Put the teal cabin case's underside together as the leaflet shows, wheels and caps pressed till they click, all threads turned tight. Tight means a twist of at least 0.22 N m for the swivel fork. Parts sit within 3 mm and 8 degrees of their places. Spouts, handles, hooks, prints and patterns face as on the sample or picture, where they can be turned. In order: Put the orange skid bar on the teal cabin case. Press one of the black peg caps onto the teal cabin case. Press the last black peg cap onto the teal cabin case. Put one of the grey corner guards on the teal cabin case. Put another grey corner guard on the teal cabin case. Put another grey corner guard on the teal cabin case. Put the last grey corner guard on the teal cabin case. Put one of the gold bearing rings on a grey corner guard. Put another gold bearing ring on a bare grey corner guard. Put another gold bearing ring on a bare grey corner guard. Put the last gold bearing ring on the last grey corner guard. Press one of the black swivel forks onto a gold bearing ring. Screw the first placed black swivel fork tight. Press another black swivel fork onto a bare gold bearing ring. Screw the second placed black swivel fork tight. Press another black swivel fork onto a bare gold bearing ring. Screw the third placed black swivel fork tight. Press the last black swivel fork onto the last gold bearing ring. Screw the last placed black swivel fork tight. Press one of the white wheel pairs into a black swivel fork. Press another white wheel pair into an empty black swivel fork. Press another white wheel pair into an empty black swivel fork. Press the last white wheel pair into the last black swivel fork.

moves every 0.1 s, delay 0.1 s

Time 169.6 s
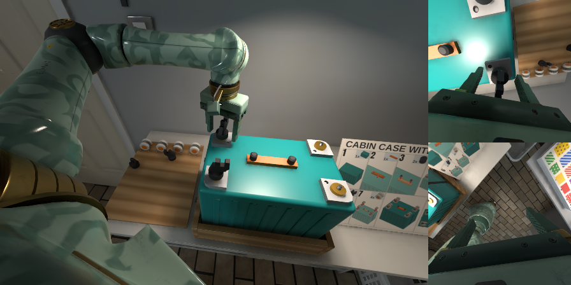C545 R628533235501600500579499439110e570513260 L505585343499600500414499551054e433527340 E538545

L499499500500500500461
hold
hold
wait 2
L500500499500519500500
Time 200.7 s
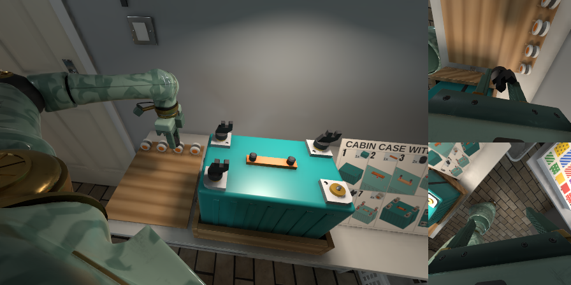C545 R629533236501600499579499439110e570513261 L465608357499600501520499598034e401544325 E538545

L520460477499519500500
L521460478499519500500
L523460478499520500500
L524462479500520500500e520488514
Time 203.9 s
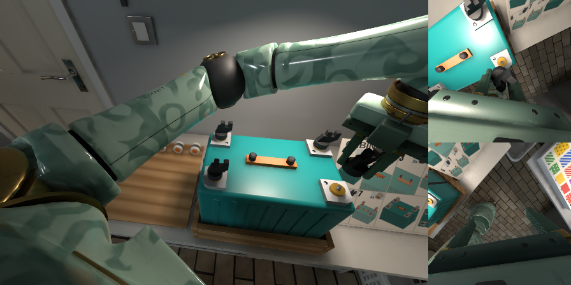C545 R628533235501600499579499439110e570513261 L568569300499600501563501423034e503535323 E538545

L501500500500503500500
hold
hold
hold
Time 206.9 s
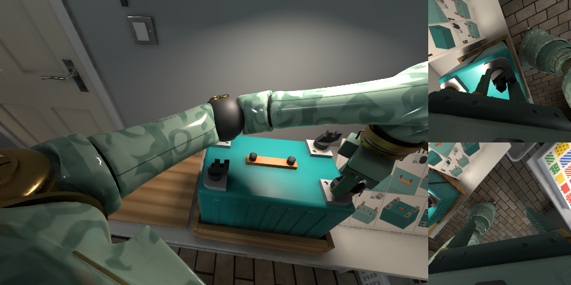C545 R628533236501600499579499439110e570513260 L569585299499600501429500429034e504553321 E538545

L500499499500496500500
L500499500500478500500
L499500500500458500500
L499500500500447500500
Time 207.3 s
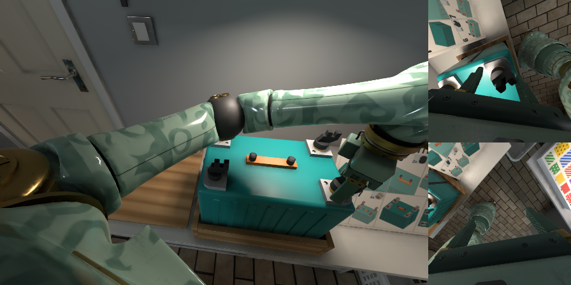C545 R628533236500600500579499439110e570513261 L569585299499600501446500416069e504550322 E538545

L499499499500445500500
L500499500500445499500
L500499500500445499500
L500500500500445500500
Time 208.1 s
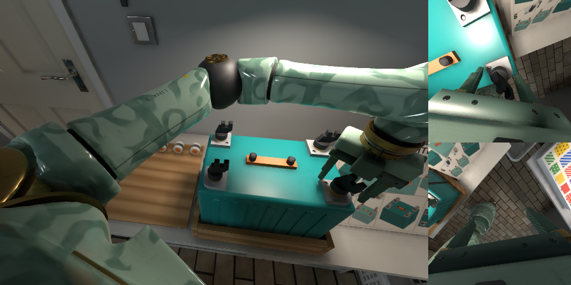C545 R628533236500600499579499439110e570513261 L569585299499600501585501447069e501533325 E538545

L500500499500446500500
L499499499500446500500
L499499500500446500500
L499499500500446500500
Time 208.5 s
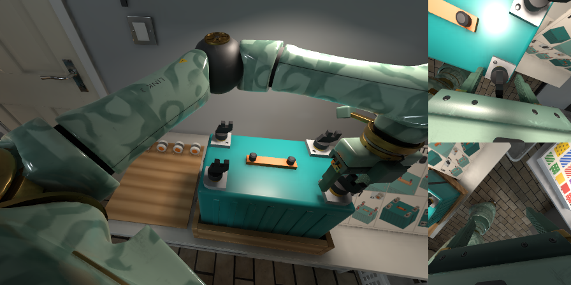C545 R628533236500600499579499439110e570513261 L569585300499600501598500522069e501525324 E538545

L500500500500445500500
L500500499500445500500
L500499499500445500500
L500499499500445500500
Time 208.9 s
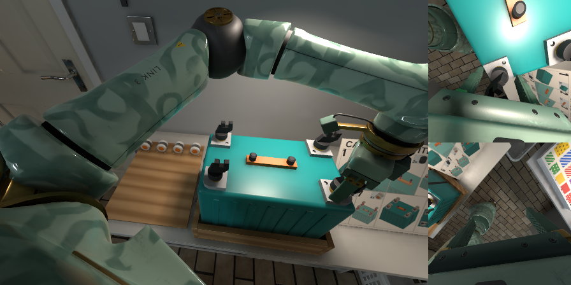C545 R628533236500600499579499439110e570513261 L569585300499600501553500585069e501518321 E538545

L500500500500445500500
L499500500500445500500
L499499499500446500500
L500499499500446500500e501486491
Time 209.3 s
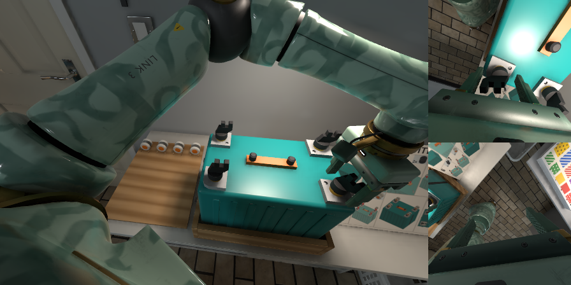C545 R628533236500600499579499439110e570513261 L569585300499600501476499597069e502510317 E538545

L500499500500445500500e501493495
L499499500500445500500e501496497
L499500500500448500500e499499500
L500500499500467500500
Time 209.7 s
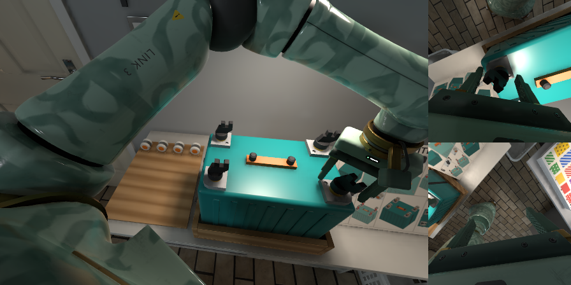C545 R628533236500600499579499439110e570513260 L569585300499600501415499552069e502508316 E538545

L500500499500487500460
L500499499500498500460
L499499500500500500460
L500499500500500500490
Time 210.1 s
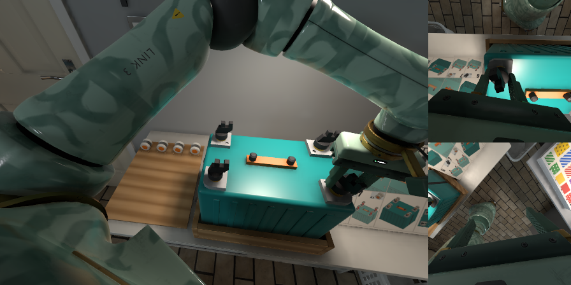C545 R628533236501600500579499439110e570513261 L569585300499600501406499533035e502508316 E538545

L500499500500504500490
L500499500500523499490
L499499500500544500500
L499499500500555500500
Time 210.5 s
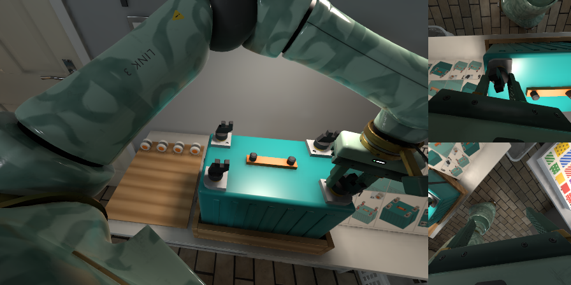C545 R628533236500600500579499439110e570513261 L569585300499600501415499553034e502511318 E538545

L499499500500557500500
L500499500500557500500
L500499500499558500500
L500499499500558500500
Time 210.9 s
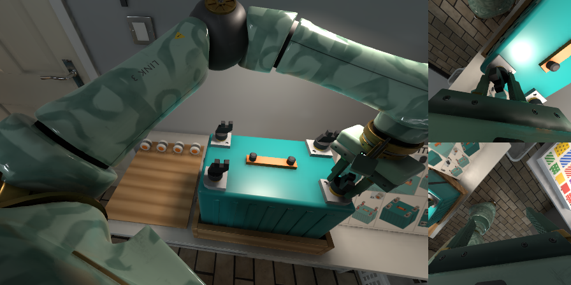C545 R628533236500600500579499439110e570513261 L569585300499600501481499598034e501520322 E538545

L499499499500558500500
L499499499499558500500
L499499499499557500500
L499499499499557500500
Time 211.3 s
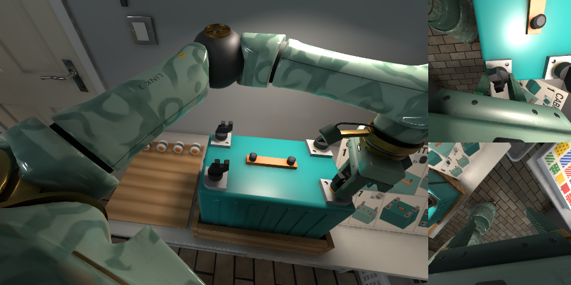C545 R628533236500600500579499439110e570513260 L569585300499600501560499580034e501529324 E538545

L499499499500558500500
L499499499500557500500
L499499499500558500500
L499499499500557500500
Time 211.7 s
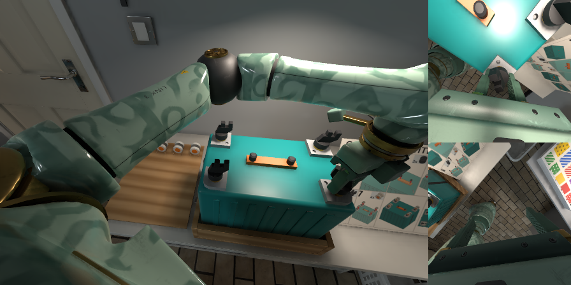C545 R628533236500600500579499439110e570513260 L569585300500600501599500511034e501537325 E538545

L499499499500558500500
L499499500500557500500
L499499500500558500500
L499499500500557500500
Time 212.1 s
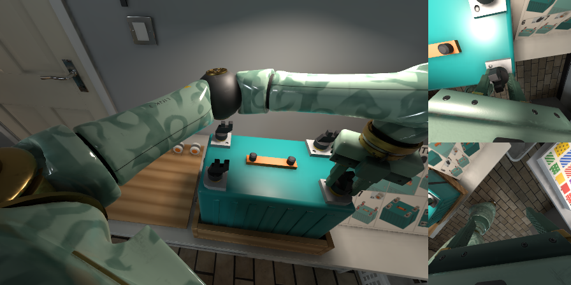C545 R628533236500600500579499439110e570513261 L569585300500600501575501433034e502545324 E538545

L499499500500553500500e504519494
L499499500500535500500
L499499499500514500500
hold
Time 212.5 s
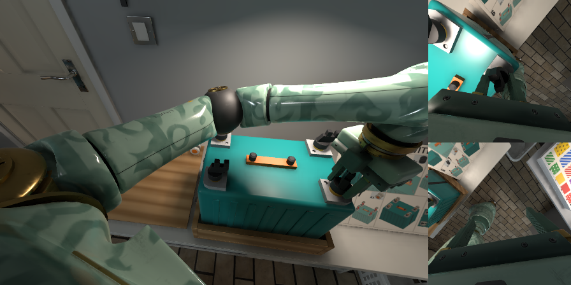C545 R628533236500600500579499439110e570513261 L569585300500600501523501403034e503551322 E538545

hold
L499499500500500500535
L499499500500496500500
L499499499500478500500
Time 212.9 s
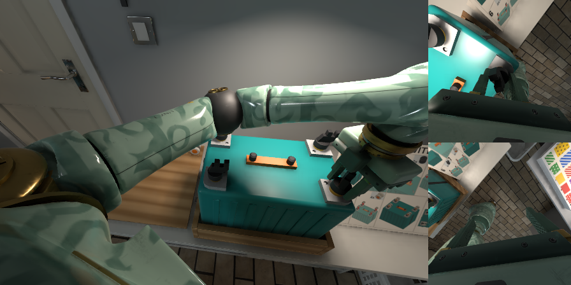C545 R628533236500600500579499439110e570513261 L569585300500600501524501403069e503550323 E538545

L500499499500458500500
L500499500500448500500
L500499500500446500500e499483503
L499499499500445500500
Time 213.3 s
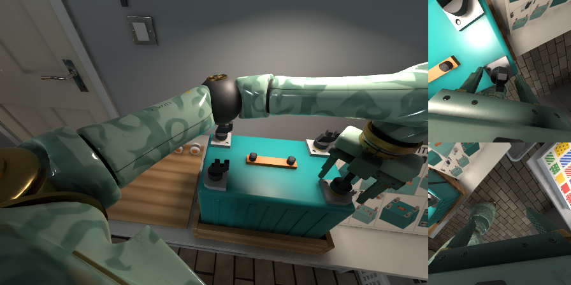C545 R629533236500600499579499439110e570513261 L569585300500600501579501439069e502543324 E538545

L499500499500445500500
L500499500500446500500
L500499500500446500500
L500499500499446500500
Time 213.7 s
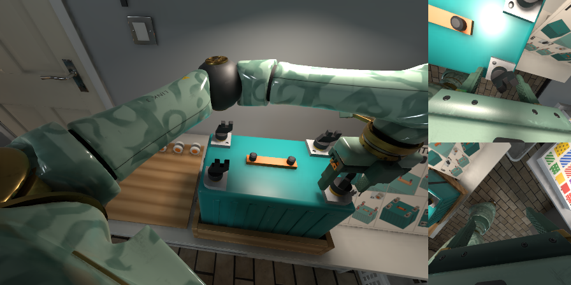C545 R628533236500600499579499439110e570513261 L569585300500600501599500513069e502535325 E538545

L499499500499447500500
L499499500500446500500
L499499499500446500500
L500499499500446500500
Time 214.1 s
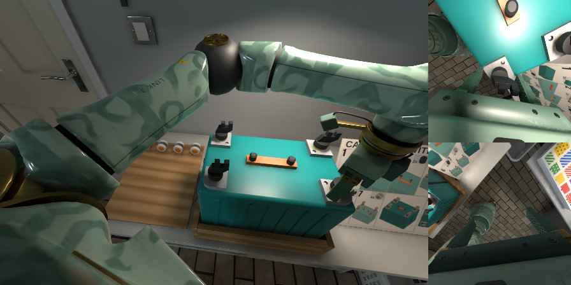C545 R628533236501600499579499439110e570513261 L569585300500600501561499579069e501527324 E538545

L500499499500446500500
L500500499500446500500
L500500499500450500500
L499499500500468500500
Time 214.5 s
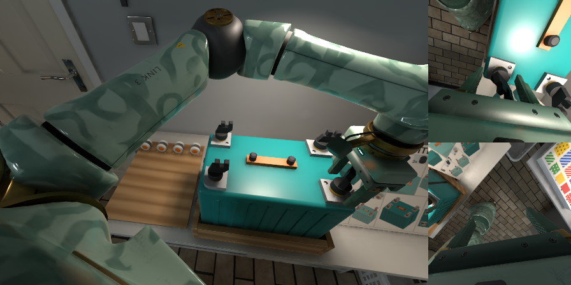C545 R628533236501600499579499439110e570513261 L569585300500600501489499599069e501519322 E538545

L499499500499487500460
L499500500499498500460
L500500500500500500460
L500499499500500500490
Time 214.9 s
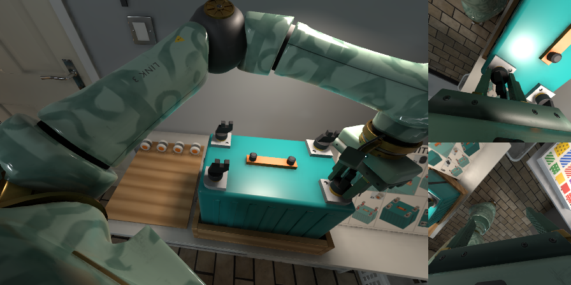C545 R628533236501600499579499439110e570513261 L569585300500600501478499597034e501518322 E538545

L500499499500504500490
L500499499500524500490
L500499499500544500500
L500499499500555500500
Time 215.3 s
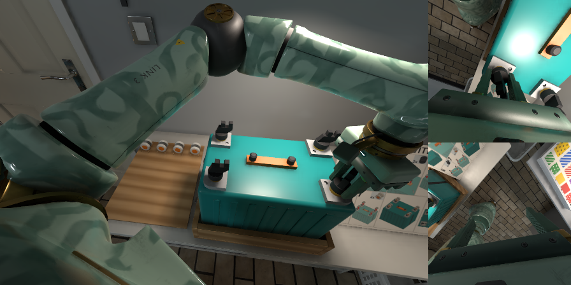C545 R628533236500600499579499439110e570513260 L569585300499600501499499600034e501519322 E538545

L500499499500558500500
L500499499500558500500
L500499499500558499500
L500499499500557499500
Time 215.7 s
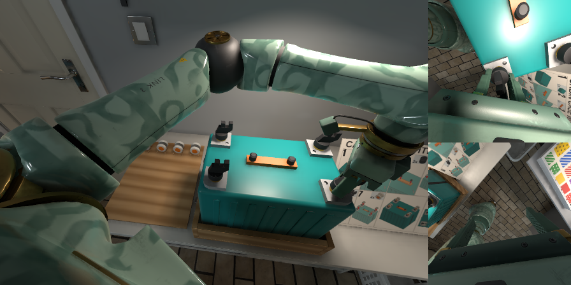C545 R628533236500600500579499439110e570513260 L569585300499600501580500561034e501530325 E538545

L500499499500557500500
L500499499500558500500
L500499499500558499500
L500499499500558500500
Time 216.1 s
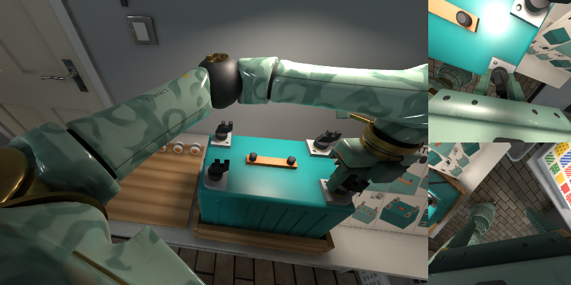C545 R628533236500600499579499439110e570513260 L569585300499600501598501483034e502538325 E538545

L500499499500557500500
L500499499499557500500e503523496
L500499499499557500500
L500499500500558500500
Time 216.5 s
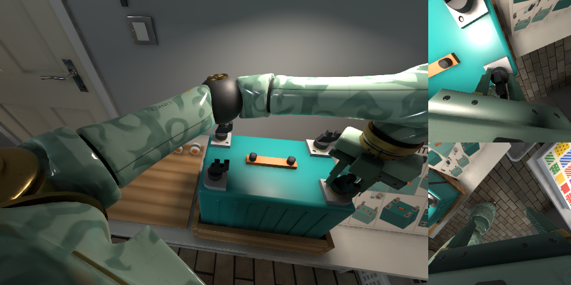C545 R628533235500600499579499439110e570513260 L569585299499600501555501416034e503547323 E538545

L500499500500558499500
L500499500500558499500e501511497
L500499499499554500500e500503499
L500499499499534500500
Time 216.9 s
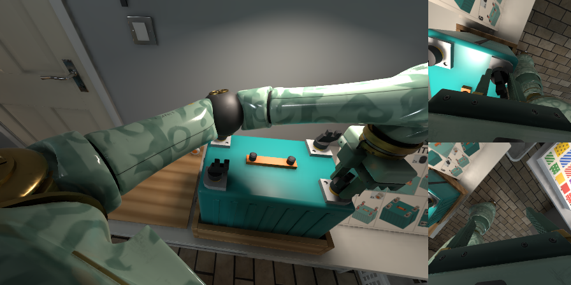C545 R628533236501600500579499439110e570513261 L569586300499600501476501403034e504551322 E538545

L500499499500513500500
hold
hold
L499499500500500500535
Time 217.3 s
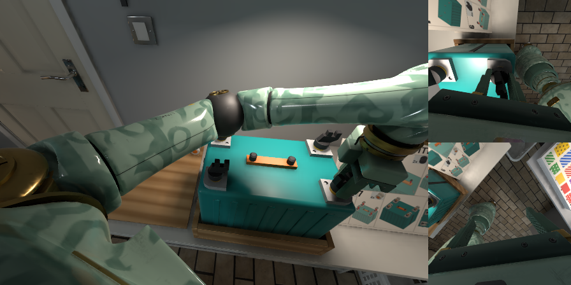C545 R628533235500600499579499439110e570513260 L569585299499600501465501406034e504552322 E538545

L499499500500496500500
L500499500500478500500
L500500499500458500500
L500499499500448500500
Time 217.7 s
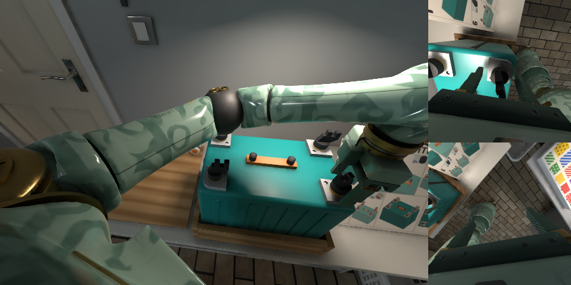C545 R628533236500600500579499439110e570513261 L569585299499600501485501401069e504550322 E538545

L499499500500447500500
L499499500500446500500
L499500500500446499500
L500499499500446499500e498485502
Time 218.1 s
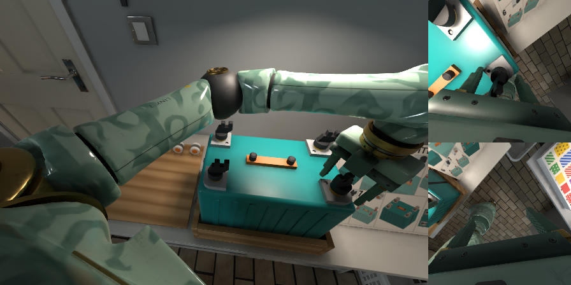C545 R628533236500600499579499439110e570513261 L569586300499600501566501425069e502540325 E538545

L500499500500446500500
L500499500499446500500
L500499500500446500500
L499499499500447500500
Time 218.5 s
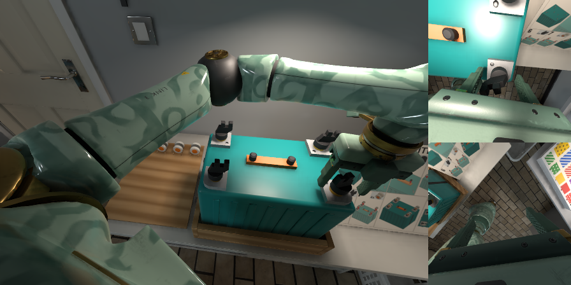C545 R628533236500600499579499439110e570513261 L569585300500600501600501493069e501533325 E538545

L499499499500446500500
L499500500500447500500
L500500500500447500500
L500499499500446500500
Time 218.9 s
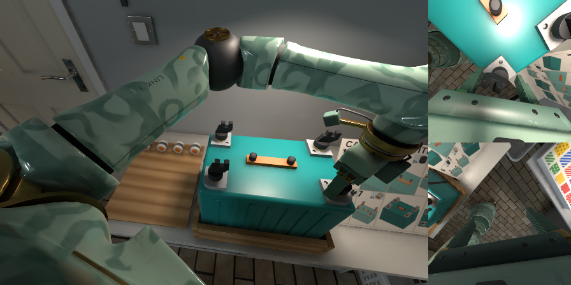C545 R628533236500600499579499439110e570513261 L569586300499600501576500565069e501525324 E538545

L500499499500446500500
L500499500500446500500
L500499500500447500500
L499499499500446500500
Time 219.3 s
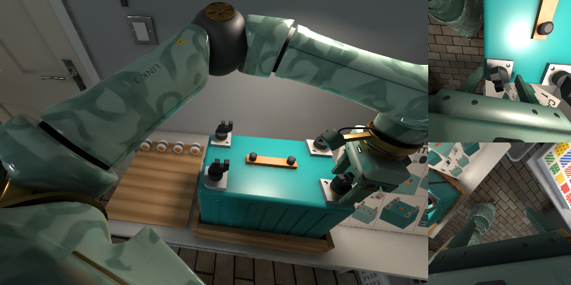C545 R628533236501600499579499439110e570513261 L569585300499600501509499600069e501517321 E538545

L499500499500446500500
L499500500500446500500
L500499500500450500500
L500499500500468500500
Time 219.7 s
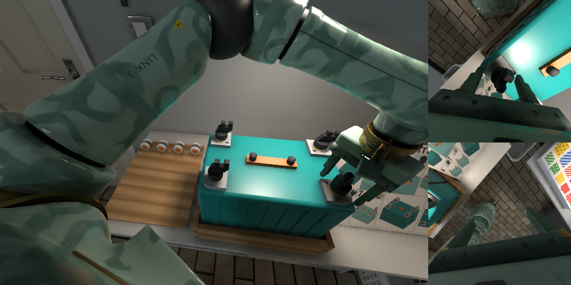C545 R628533236501600499579499439110e570513261 L569585300499600501437498578069e502510317 E538545

L500499499500487500460
L499500499500498500460
L499499500500500499460
L500499500500500499464
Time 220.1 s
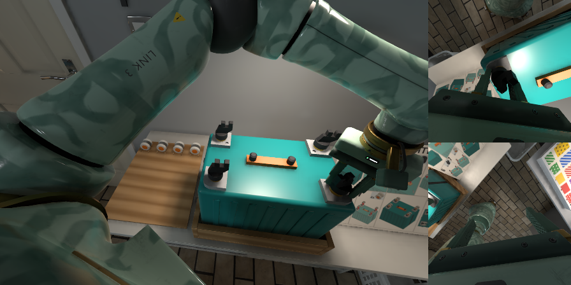C545 R628533236500600499579499439110e570513261 L569585300499600501429499570034e502509316 E538545

L500499499500504500500
L500499499499522500500e499504503
L500499499499542500500
L500499499500552500500
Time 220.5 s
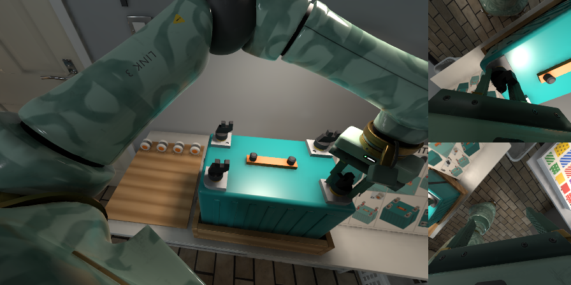C545 R628533235500600500579499439110e570513261 L569585300499600501452499588034e502511318 E538545

L500499499500555499500
L500499499500555499500
L500499499499555500500
L500499500499554500500
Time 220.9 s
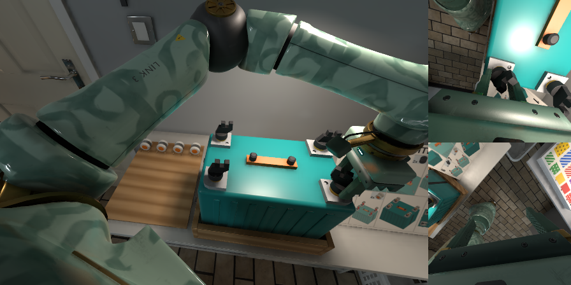C545 R628533235500600500579499439110e570513260 L569586300499600501529499596034e501520322 E538545

L500499500499554500500
L500499500499555500500
L500499500499554500500
L500499500499554500500
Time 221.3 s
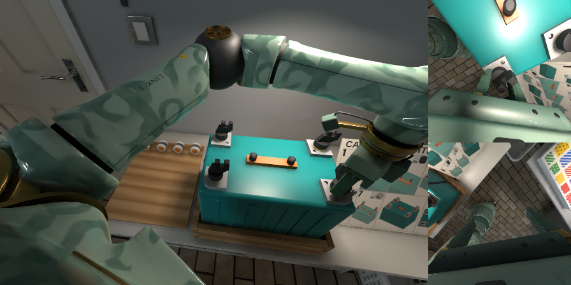C545 R628533235500600500579499439110e570513260 L569586300499600501583500556034e501526324 E538545

L499499499499555500500
L499499499500554500500
L499499499500555500500
L499499499500554500500
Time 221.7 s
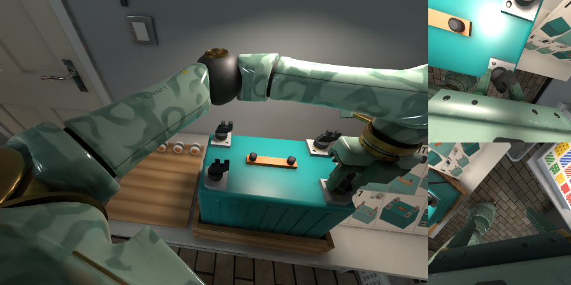C545 R628533235500600499579499439110e570513260 L569586300500600501596501472034e501536325 E538545

L500499500500555500500
L500499500500555500500
L500499500500555500500
L500499499500554500500
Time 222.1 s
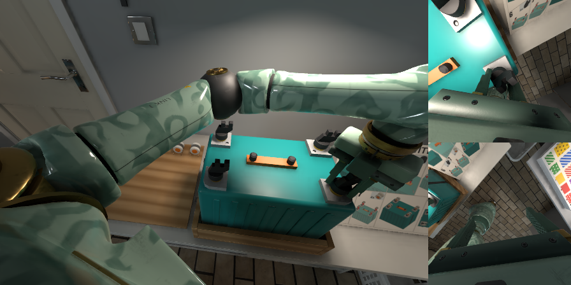C545 R628533235500600500579499439110e570513261 L569586300499600501547501412034e502544324 E538545

L500499499500554500500
L500499499500555500500
L500499499500554500500
L499499499500555500500e502511496
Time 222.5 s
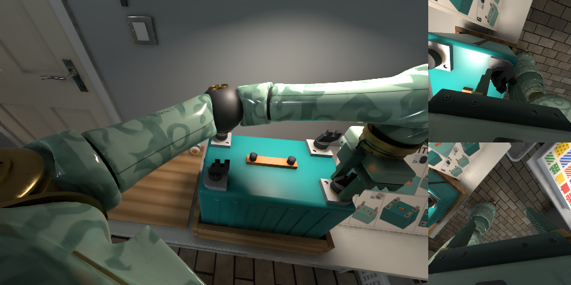C545 R628533235500600499579499439110e570513260 L569586300499600501471501404034e504551322 E538545

L499499499500551500500
L499499499500533500500
hold
L500499499500502500500
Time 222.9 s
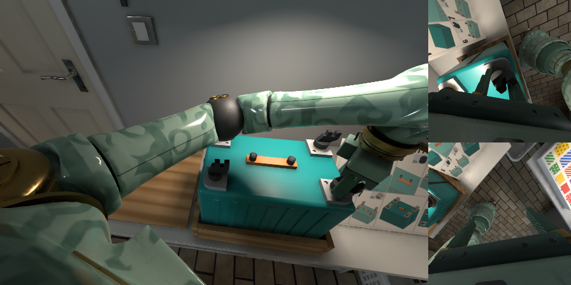C545 R628533236500600499579499439110e570513260 L569586300499600501430500429034e504554321 E538545

hold
hold
hold
L499499499500500500535
L499499499500496500500
